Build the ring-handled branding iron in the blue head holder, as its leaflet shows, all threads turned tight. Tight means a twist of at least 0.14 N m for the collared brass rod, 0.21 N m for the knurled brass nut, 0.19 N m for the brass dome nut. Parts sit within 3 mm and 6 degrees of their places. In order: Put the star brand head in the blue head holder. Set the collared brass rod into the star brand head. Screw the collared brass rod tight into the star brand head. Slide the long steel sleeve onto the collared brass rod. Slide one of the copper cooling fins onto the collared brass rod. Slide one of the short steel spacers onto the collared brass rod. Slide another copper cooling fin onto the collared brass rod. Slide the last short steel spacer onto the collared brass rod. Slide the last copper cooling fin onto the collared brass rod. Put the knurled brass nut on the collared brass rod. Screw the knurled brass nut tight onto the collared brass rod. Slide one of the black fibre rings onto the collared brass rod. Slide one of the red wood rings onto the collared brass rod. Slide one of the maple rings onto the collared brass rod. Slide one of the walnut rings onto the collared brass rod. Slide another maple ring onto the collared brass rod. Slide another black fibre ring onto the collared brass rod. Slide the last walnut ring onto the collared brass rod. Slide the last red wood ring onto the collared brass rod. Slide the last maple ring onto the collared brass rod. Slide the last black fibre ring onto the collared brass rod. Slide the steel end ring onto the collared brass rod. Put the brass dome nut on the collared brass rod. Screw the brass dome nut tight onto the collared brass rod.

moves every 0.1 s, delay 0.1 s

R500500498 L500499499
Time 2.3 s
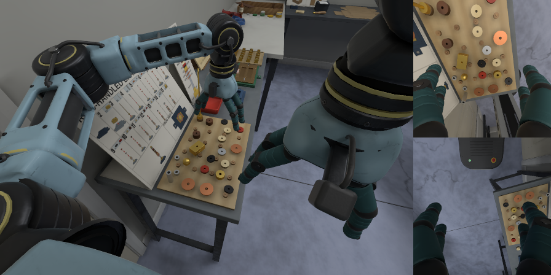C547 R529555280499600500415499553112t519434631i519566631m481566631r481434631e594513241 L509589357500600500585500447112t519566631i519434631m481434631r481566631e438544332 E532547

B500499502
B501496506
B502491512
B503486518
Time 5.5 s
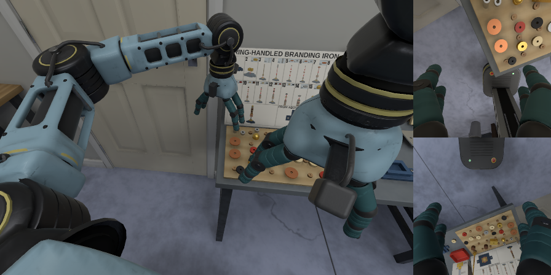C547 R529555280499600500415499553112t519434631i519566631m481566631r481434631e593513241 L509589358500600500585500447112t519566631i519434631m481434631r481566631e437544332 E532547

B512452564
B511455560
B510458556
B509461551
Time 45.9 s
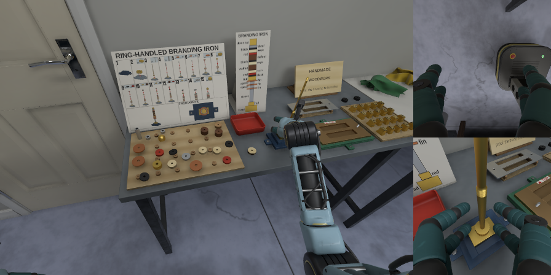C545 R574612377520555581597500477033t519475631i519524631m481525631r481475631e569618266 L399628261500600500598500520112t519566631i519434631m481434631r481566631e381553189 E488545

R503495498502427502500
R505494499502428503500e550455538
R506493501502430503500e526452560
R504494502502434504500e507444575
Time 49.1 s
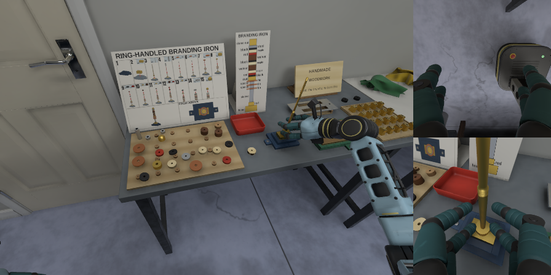C545 R573612377460556573588500548026t519479631i519521631m481519633r481484633e599603266 L399628261500600500598500520112t519566631i519434631m481434631r481566631e381553189 E488545

R497497499503556501500
R498497500502557501500
R498496500502558501500
R498496500501558500500
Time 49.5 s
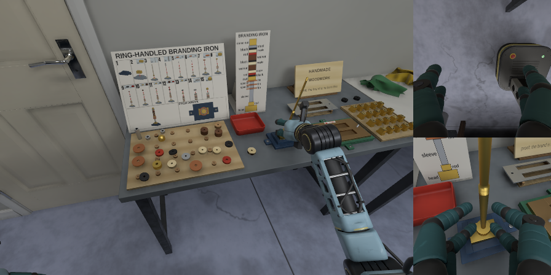C545 R573612377505554584600500494026t519479631i519521631m481519633r481484633e583614263 L399628261500600500598500520112t519566631i519434631m481434631r481566631e381553189 E488545

R498496500501558500500e429496542
R497496501501558499500e438484549
R497496501501558499500e446472554
R498497501501556499500
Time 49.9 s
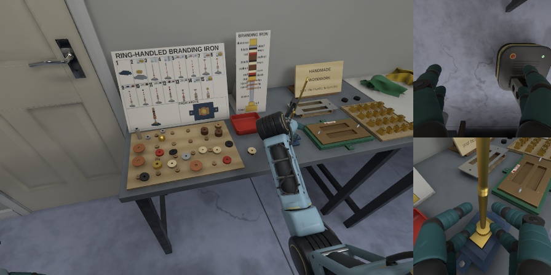C545 R575612377561555558569500427026t519479631i519521631m481519633r481484633e559615276 L399628261500600500598500520112t519566631i519434631m481434631r481566631e381553189 E488545

R499497501501552499500e455452554
R500498500501543498500e462452545
R499499500500532499500
R499499499500518499500e484471521
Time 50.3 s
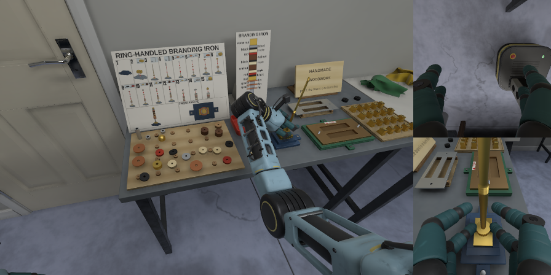C545 R575613377583553515518500402026t519479631i519521631m481519633r481484633e544601293 L399628260500600500598500520112t519566631i519434631m481434631r481566631e381553188 E488545

R499499499500508500500
hold
hold
hold
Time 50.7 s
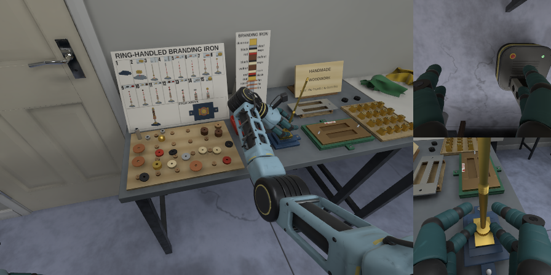C545 R575613376585553506507500400026t519479631i519521631m481519633r481484633e540594299 L399628260500600500598500520112t519566631i519434631m481434631r481566631e381553188 E488545

hold
Rm500495499r500505499
R500499499500499500500m500499500r500499500
R500499499500498500500t500498500i500502500m500502500r500498500
R500498499500496500500t500495500i500505500m500504499r500496499
R500497499500486501500m500510498r500490499
R501497498500473501500t500499500i500501500m500507498r500492499
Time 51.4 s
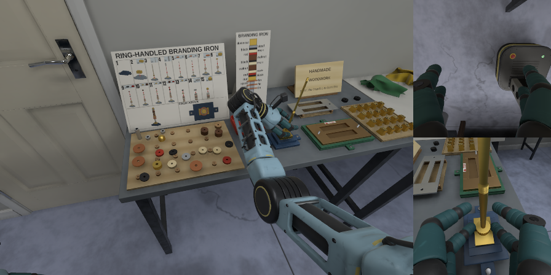C545 R575613377585553507508500400028t519478631i519522631m481521634r481482633e540595298 L399628260500600500598500520112t519566631i519434631m481434631r481566631e381553188 E488545

R502497497500456501500m500503498r500495499
R502497496501443500500t500501500i500499500m500498499r500499499e526553437
R503497495501434499500e541548434
R503497496502430499500r500501499e557536440
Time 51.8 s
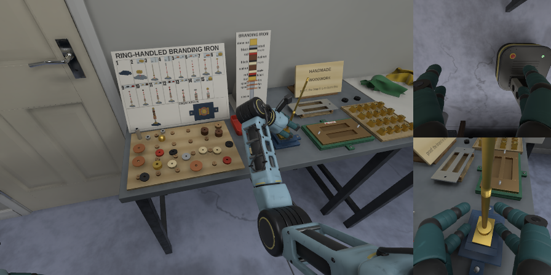C545 R574612377576555535542500409032t519476631i519524631m481527632r481474632e544609283 L399628260500600500598500520112t519566631i519434631m481434631r481566631e381553188 E488545

R504497497502429499500e573521450
R503497498502428499500e587504463
R503497498502427500500
R503496498502427501500
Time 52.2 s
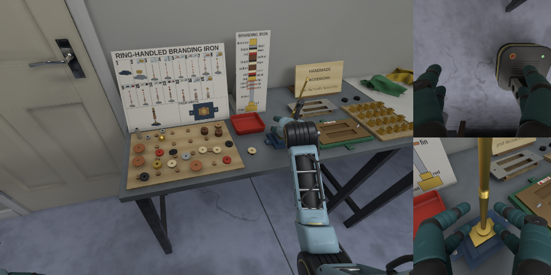C545 R574612378520555581597499477032t519476631i519524631m481525631r481475631e565618266 L399628261500600500598500520112t519566631i519434631m481434631r481566631e381553189 E488545

R505495498502428502500
R506494499501429503500e553456539
R506494500502432503500e530451559
R505495501502435504500e511444573
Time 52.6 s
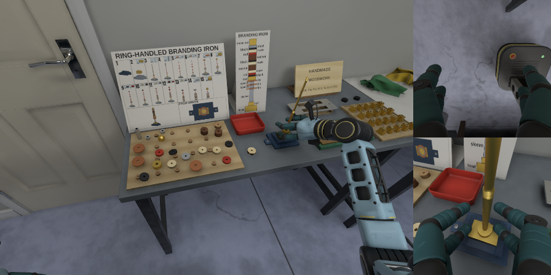C545 R572613378460556573588499548032t519476631i519524631m481525631r481476631e591608269 L399628261500600500598500520112t519566631i519434631m481434631r481566631e381553189 E488545

R504496501502445503500
R503498499501457502500
R502498497501474501500
R501498497500487500500
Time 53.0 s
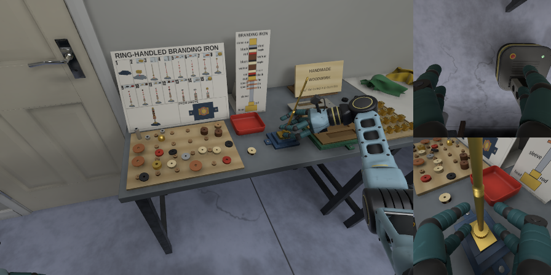C545 R572613377420553529534500594032t519476631i519524631m481525631r481476631e593590291 L399628260500600500598500520112t519566631i519434631m481434631r481566631e381553188 E488545

hold
hold
hold
hold
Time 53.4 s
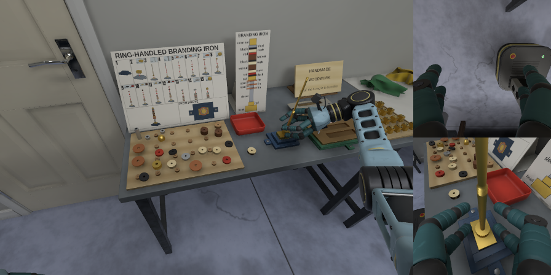C545 R572613377416553515517500598032t519476631i519524631m481525631r481476631e591583297 L399628260500600500598500520112t519566631i519434631m481434631r481566631e381553189 E488545

hold
Rt500503500i500497500m500496499r500505500
Rm500491500r500507501
Rr500507500
Rm500492500r500508500
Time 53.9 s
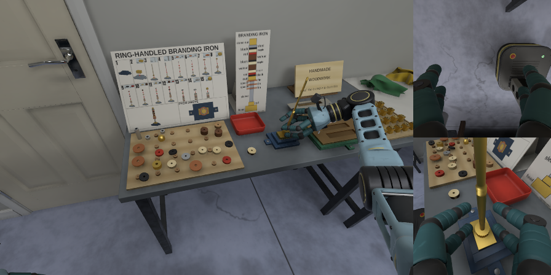C545 R572613377416553515518500598028t519478631i519522631m481522631r481479631e591583297 L399628260500600500598500520112t519566631i519434631m481434631r481566631e381553189 E488545

Rm500491499r500509499
Rm500490498
Rr500510498
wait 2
R500499499500510500500
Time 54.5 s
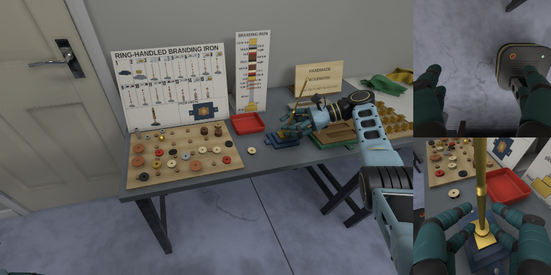C545 R572613377416553515518500598026t519479631i519521631m481518632r481482632e591583297 L399628260500600500598500520112t519566631i519434631m481434631r481566631e381553189 E488545

R501498499500520500500
R500497498500534500500
R500497497500544500500
R500497497501552501500
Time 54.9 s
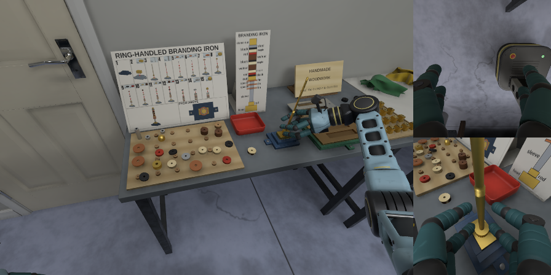C545 R573613377424554535542501591026t519479631i519521631m481517632r481482633e594592288 L399628260500600500598500520112t519566631i519434631m481434631r481566631e381553189 E488545

R499497496501555501500e494541437
R499497497502556501500e483536449
R498497497502556501500
R498497498502556501500
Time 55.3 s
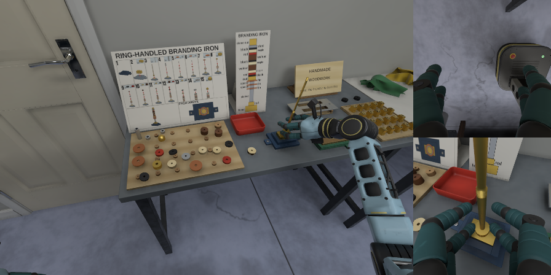C545 R573613378454555569583500555026t519479631i519521631m481518633r481483633e594607267 L399628261500600500598500520112t519566631i519434631m481434631r481566631e381553189 E488545

R499497499502557501500
R499496499502557501500
R499496499502558500500
R499496499502558500500
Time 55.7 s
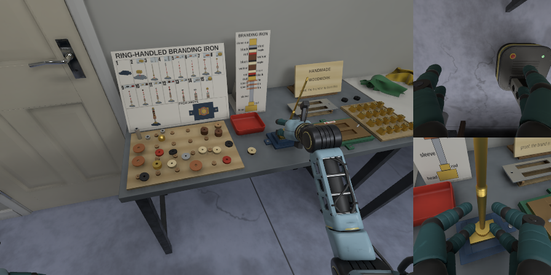C545 R574613378512555583599500486026t519479631i519521631m481518633r481483633e577616264 L399628261500600500598500520112t519566631i519434631m481434631r481566631e381553189 E488545

R498496500501558499500
R498496500501558499500e440480545
R498496500501557499500e451469552
R498497500501555499500e462460556
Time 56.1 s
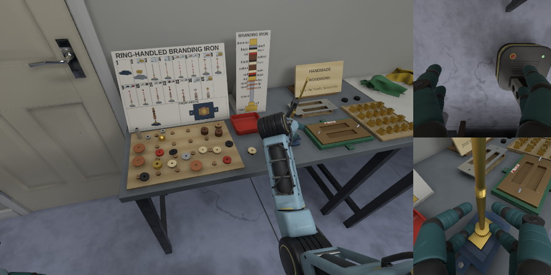C545 R575613377561555558569500427026t519479631i519521631m481517633r481482633e554616275 L399628261500600500598500520112t519566631i519434631m481434631r481566631e381553189 E488545

R499497500501552498500
R499498500500543498500
R500499500500532499500
R500499499500519500500
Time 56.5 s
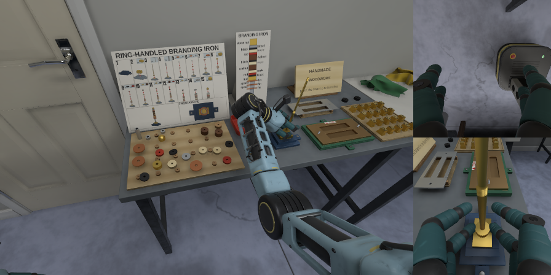C545 R576613377582553519523500403026t519479631i519521631m481518633r481483633e543602293 L399628260500600500598500520112t519566631i519434631m481434631r481566631e381553189 E488545

hold
hold
hold
hold
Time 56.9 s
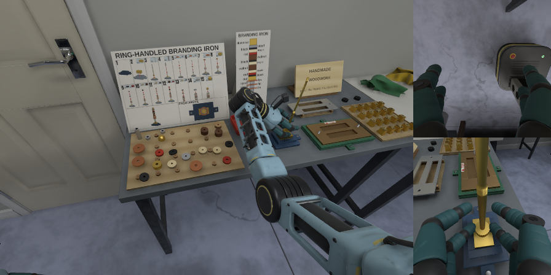C545 R575613376585553505507500400026t519479631i519521631m481518633r481483633e541595298 L399628260500600500598500520112t519566631i519434631m481434631r481566631e381553188 E488545

R500499499500499500500m500493498r500507498
Rm500498499r500502499
R500498499500498500500t500499500i500501500m500501500r500499500
R500498499500496500500t500496500i500504500m500503500r500497500
R500497499501486500500t500495500i500505500m500505500r500496500
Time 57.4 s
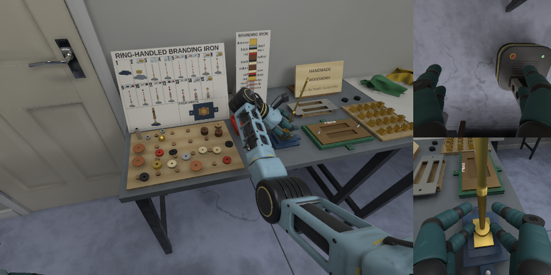C545 R575613376584553507508500400027t519478631i519521631m481519633r481481633e541595298 L399628260500600500598500520112t519566631i519434631m481434631r481566631e381553188 E488545

R500497498501473501500t500498500i500501500
R501497497500456501500i500500501m500506499r500493499
R502497496500443500500i500499500m500503499r500495499e530551438
R503497496501434499500r500497499e545546435
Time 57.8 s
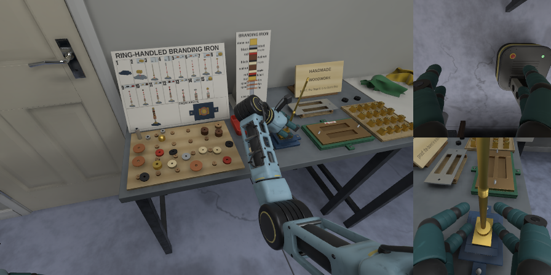C545 R575612377579555529534500406033t519475631i519524631m481524633r481477633e543605289 L399628260500600500598500520112t519566631i519434631m481434631r481566631e381553188 E488545

R503497496501430499500i500501500m500500499r500500499e560534439
R503497497502428499500m500499499e574518449
R502496498502428499500
R502496498502427500500
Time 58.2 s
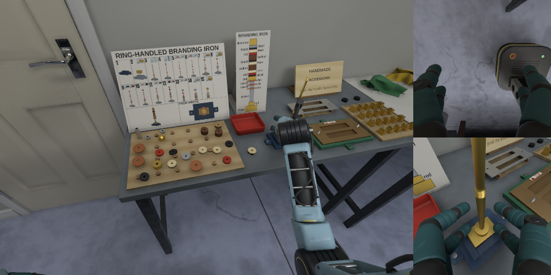C545 R575612377528555579594500467033t519475631i519525631m481525631r481475631e561618269 L399628261500600500598500520112t519566631i519434631m481434631r481566631e381553189 E488545

R502496498502427501500
R504495498502428502500
R506494500502429503500
R506494501502432504500
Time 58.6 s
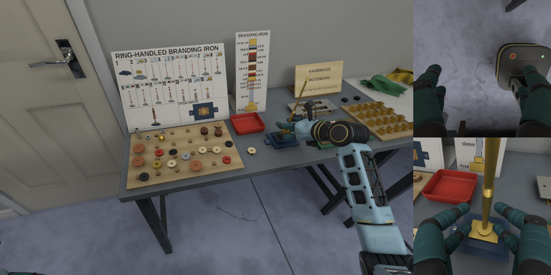C545 R572613377460556573588499548033t519475631i519525631m481525631r481475631e589611265 L399628261500600500598500520112t519566631i519434631m481434631r481566631e381553189 E488545

R505495502502435504500
R504496500502446503500
R503497499502457502500
R501497498501473501500
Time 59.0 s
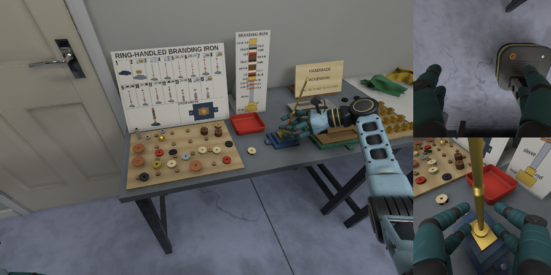C545 R573613377420553529534500594033t519475631i519525631m481525631r481475631e595593286 L399628260500600500598500520112t519566631i519434631m481434631r481566631e381553188 E488545

hold
hold
hold
hold
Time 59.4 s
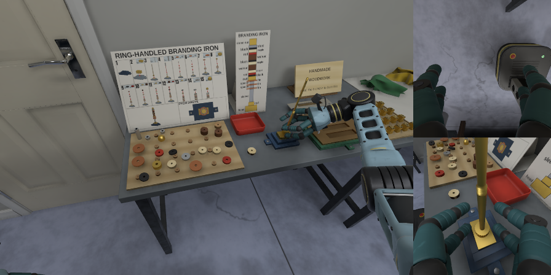C545 R573613377416552515517500598033t519475631i519525631m481525631r481475631e592583297 L399628260500600500598500520112t519566631i519434631m481434631r481566631e381553188 E488545

R500500499
Rt500503500i500496500m500493501r500507501
Rm500492500r500508500
Rt500503500m500492500r500509500
Rm500491499r500510499
